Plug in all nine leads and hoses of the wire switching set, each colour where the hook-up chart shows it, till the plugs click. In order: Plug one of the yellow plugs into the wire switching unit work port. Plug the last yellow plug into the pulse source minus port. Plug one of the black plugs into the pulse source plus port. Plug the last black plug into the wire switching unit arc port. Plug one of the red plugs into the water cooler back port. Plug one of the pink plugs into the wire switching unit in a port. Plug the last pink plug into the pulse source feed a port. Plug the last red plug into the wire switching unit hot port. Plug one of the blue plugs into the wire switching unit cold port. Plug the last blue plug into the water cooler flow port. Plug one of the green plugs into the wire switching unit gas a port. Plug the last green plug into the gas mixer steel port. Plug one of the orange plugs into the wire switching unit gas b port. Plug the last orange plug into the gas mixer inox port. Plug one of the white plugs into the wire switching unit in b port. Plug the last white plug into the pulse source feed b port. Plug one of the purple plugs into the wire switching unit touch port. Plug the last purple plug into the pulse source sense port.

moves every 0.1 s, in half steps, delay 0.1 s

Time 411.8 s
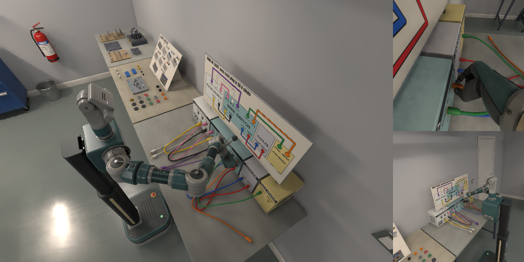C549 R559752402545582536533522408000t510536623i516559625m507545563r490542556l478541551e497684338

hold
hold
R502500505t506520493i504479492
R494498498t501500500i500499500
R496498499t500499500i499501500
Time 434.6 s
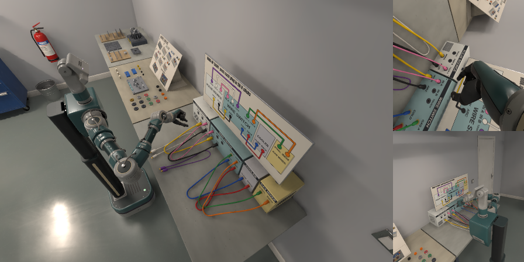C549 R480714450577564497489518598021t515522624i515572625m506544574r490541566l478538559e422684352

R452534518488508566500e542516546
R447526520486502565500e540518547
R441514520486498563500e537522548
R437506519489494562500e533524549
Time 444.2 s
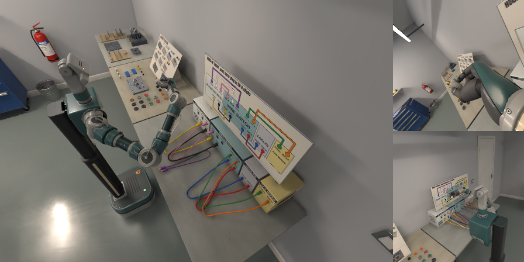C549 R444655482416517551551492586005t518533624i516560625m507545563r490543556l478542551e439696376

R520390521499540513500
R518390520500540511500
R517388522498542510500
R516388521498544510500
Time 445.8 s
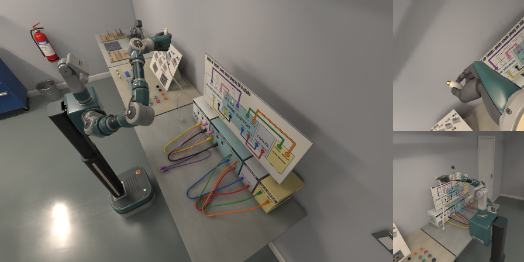C549 R456606510509509599599506490005t518533624i516560625m507545563r490543556l478542551e435641395

R498612482489512506500e511536472
R499610474488506508500e508540462
R502606462488502510500e503544452
R505604453489500513500e499546442
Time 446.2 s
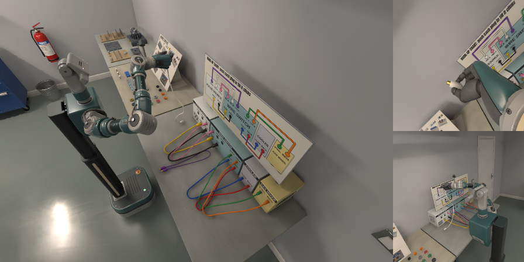C549 R457630505516517597598510483005t518533624i516560625m507545563r490543556l478542551e437648390

R506600446488498515500
R504598444485496516500
R505596442484494515500t503537481i508462478
R508594441484494515500
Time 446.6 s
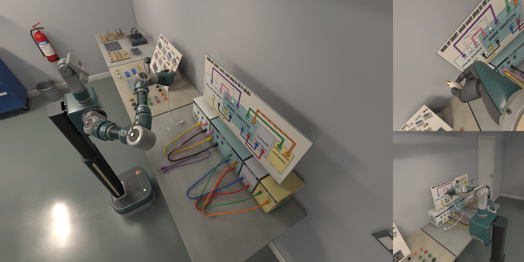C549 R459652493512527596597519483005t518533624i516560625m507545563r490543556l478542551e436658377

R511594438484496515500e468546432
R515592439484496513500t503535483i508464480e463542434
R517592440483498511500
R523592440481500510500
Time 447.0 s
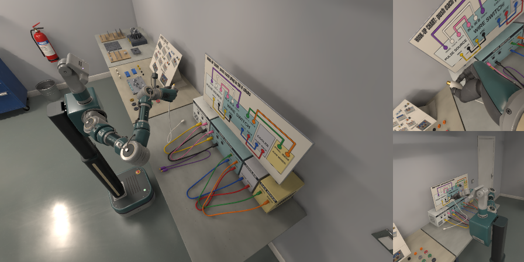C549 R462673480506538592595527483005t518533624i516560625m507545563r490543556l478542551e430668363

R527592442482504508500t502528488i506470485
R532592446482508508500t501522492i505476490m500501499r500501499l500500499
R535590449480512503500t501521493i504477491
R542590452478516500500t501525490i505474488
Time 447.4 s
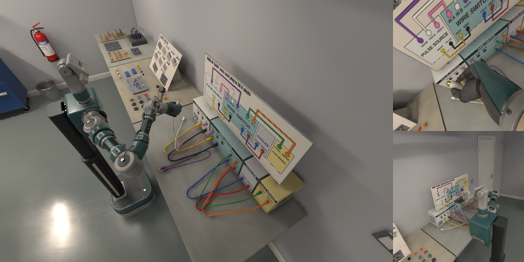C549 R469693467506550586592530476006t518532624i515560625m507545562r490544555l478542550e424676354

R547588456478518500500t502530487i506470485m500500501l501500500
R552588460477522500500t503534484i506467482r500499501e506504507
R554586465475528497500t503537482i507464480
R559584469475532497500t504538480i508463478
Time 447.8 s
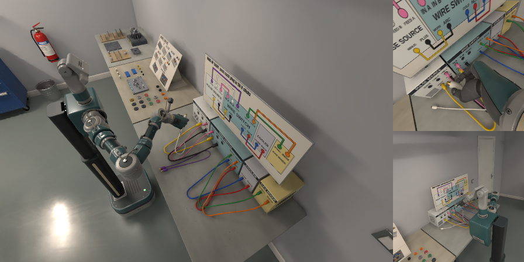C549 R480713457518563575588524459006t518532624i516560625m507545562r490543556l478542550e423679353

R562584472475532497500
R566582474475534497500
R569580477475536499500
R574578481475538499500
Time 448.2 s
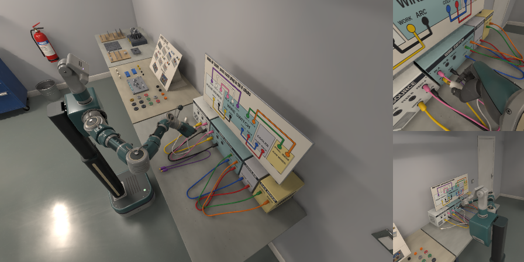C549 R495731450535575557575514436005t518533624i516560625m507545563r490543556l478542550e430681362

R580574488477538500500e553512587
R584566494480536501500e552512595
R587556501484532502500
R579544507490526503500
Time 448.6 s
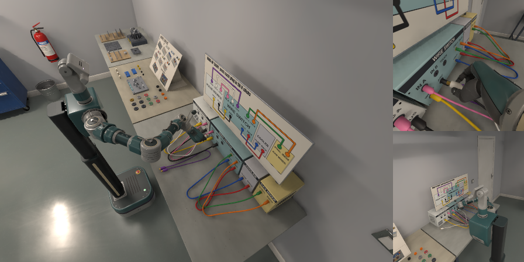C549 R513747447546583533556503417005t518533624i516560625m507545563r490543556l478542550e441683379

R563524515496516500500
R541508516
R517500511t502537481
R503498503t502535483i508464479
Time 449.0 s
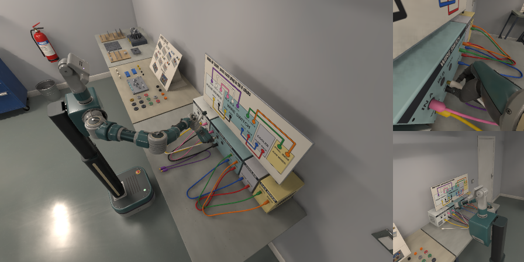C549 R526753449548584526548500412005t519533624i516560625m507545563r490543556l478542550e446687393

R499496502t500528488i506470485m500500499r500501499
Rt499520493i504478491m500500498r500501498l500500499
Rt498516495i503481493m500500499r500501499
Rl500500501
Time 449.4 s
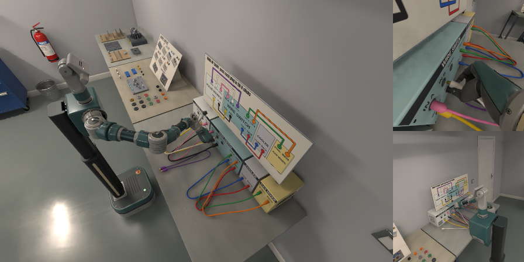C549 R526752449548584526548500412006t519531624i516560625m507545561r490544555l478542550e446688394

Rt499518494m500500501r500500501
hold
hold
hold
hold
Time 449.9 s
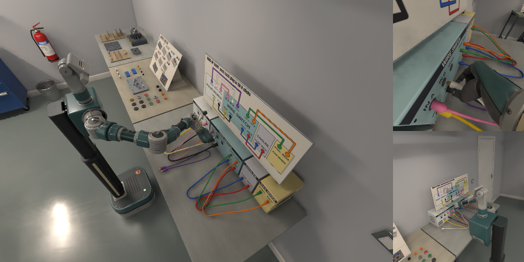C549 R526752449548584526548500412007t518531624i516560625m507545562r490544556l478542551e446688394

R496498499
hold
hold
hold
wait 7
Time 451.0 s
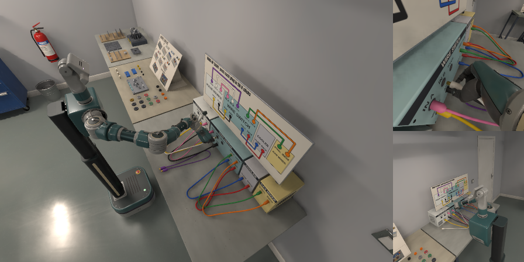C549 R526752449548584526548500412007t517531624i516560625m507545562r490544556l478542551e446688393

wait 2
R499498502
R502500505
R504504506
R505504504
R507502505
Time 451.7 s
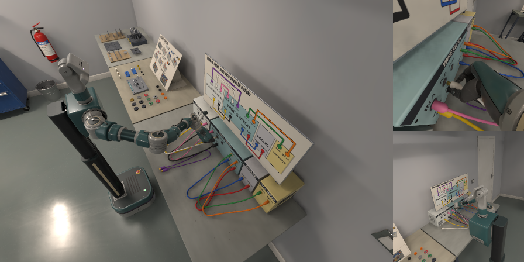C549 R527753449548584526548500412007t517531624i516560625m507545562r490544556l478542551e447688395

R508500507499500502500
R508498507496502505500
R508494507494504510500e507492533
R508490507491508518500t502520493i504481492
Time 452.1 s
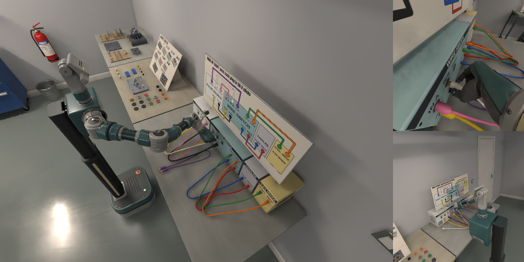C549 R529754450546585525547500412007t517531624i516560625m507545562r490544556l478542551e447689398

R507490509491508518500t503525491i505476490
R503494508494504510500t504529488i505473487
Rt505532486i507469484
R499496502t505536483i507466481
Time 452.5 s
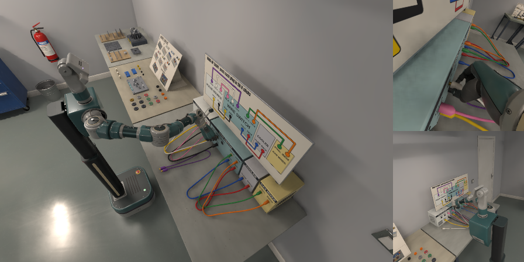C549 R530753451538591518543500410006t516531624i516560625m507545562r490544556l478542551e448687405

Rt505539480i508463478
R500496504500502500500
R505496508499508502500
R506496511499512504500t506538481
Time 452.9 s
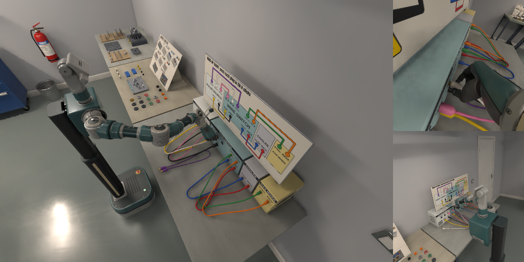C549 R530752451537591518543500410005t516532624i516560625m507545562r490544556l478542551e449687405

R510496512499510502500
R512496513500506500500
R514498514501504498500
R513498516501504498500
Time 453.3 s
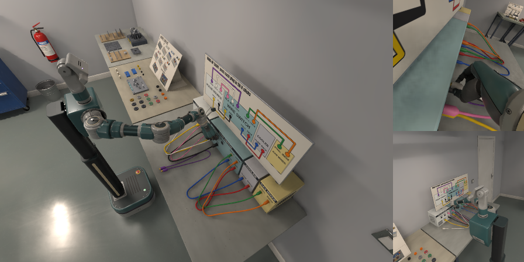C549 R531752452537592514536500407005t514532624i516560625m507545562r490544556l478542551e449688411

hold
Rt507537481
hold
hold
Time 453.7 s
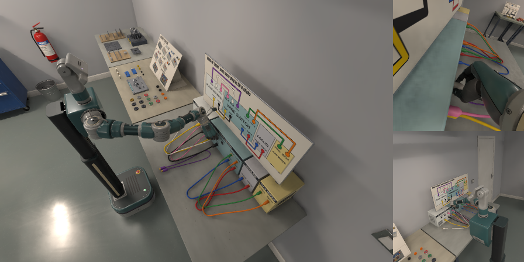C549 R532752452537592513534500406005t512533623i515561625m507545562r490544556l478542551e449689414

R500498504t507532485i507466482
R493500497t504514496i503484495
R493500497t500499500i500500501
Ri500501500
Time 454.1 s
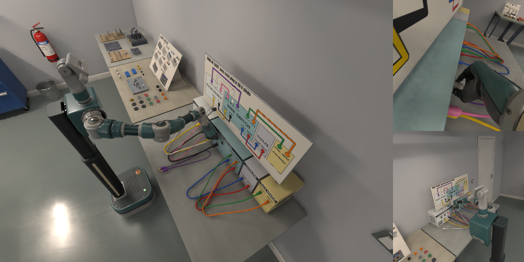C549 R532752452537592514534500406005t512533623i516561625m507545562r490544556l478542551e449688412

Rt499498499i499501499
R494496500t500498500i500501499
R484480496t500495500i500503499m500500501
R472462496t501495501i500504500m500500503r500499502l500499501
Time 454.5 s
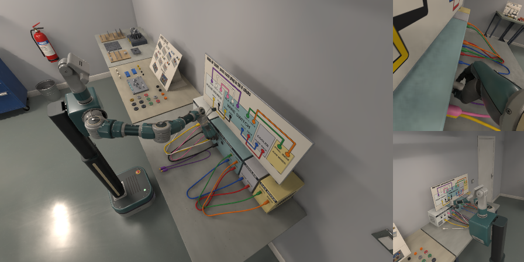C549 R532752452537592514535500406009t511531623i515565626m507545562r490544556l478542551e449688411

R447446499500496500500t502492501i500508500m500498507r500497504l501497503e499466457
R422442509500490500500t503494501i500505500m500498507r500498507l501498506e495462451
R404450527501482496500m499499507r500499504l501498505e493466452
R396464548500476496500m499500505r500500502l500500502
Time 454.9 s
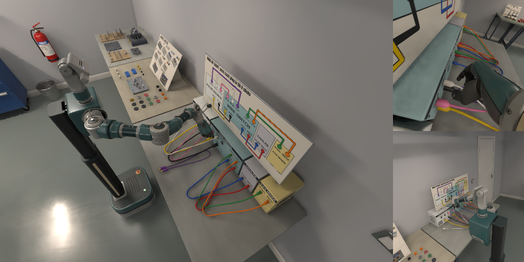C549 R521743452537591515538500407019t513523624i515572625m507544569r490541560l478539554e448682402

R398476566500472496500r500500502l500500502
R405482581501470496500m500500502
R412490590502470494500r500500502e504494527
R418494597504470495500r500500502l501500502e506492545
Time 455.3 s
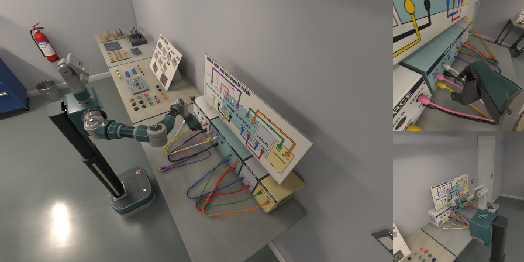C549 R501737465537590523555499416021t514522624i515572625m506543573r490541564l478539558e447678398

R423498601503472497500
R428502603503472497500r500499501
R437508604504470495500r500499501e504508562
R440514606504468495500e502506563
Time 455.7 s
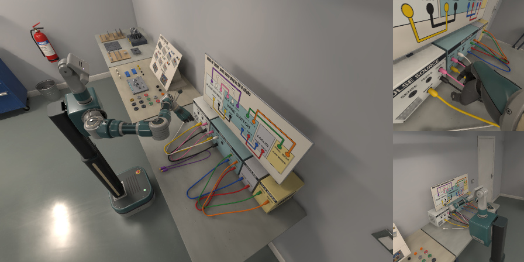C549 R485736487535588533571498430021t514522624i515572625m506543574r490541565l479539560e449678409

R447528604505464493500e499518564
R457546601507462494500e498532557
R474576578506466496500
R489600551505472498500e496554528
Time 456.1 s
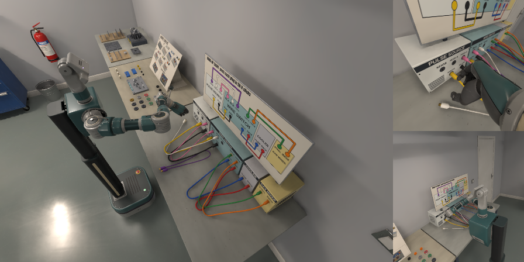C549 R474742509528585544586497450021t514522624i515572625m506543574r490540566l479539560e449682423

R498610527503482497500e494560521
R500602511e492558521
R499582502
R500556500
